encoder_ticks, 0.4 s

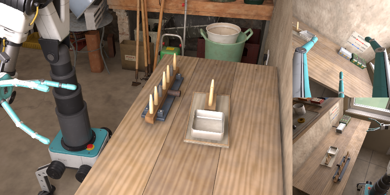R joints -21 10 84 143 87 -76 61, 304 -567 304, 98 -5 -22, -4 -100 4, 175, tips 0 -96 200, 83 48 200, -83 48 200. Torso joints 366. Base. Camera 675 -1100 735, -19 80 -57, 98 21 -4
1814,2167,2999,3674,3035,1183,2747,175,0,-96,200,83,48,200,-83,48,200,366,0,0,2048

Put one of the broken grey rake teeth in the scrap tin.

1820,2223,2882,3666,2913,1193,2690,149,0,-79,200,68,40,200,-68,40,200,366,0,0,2048
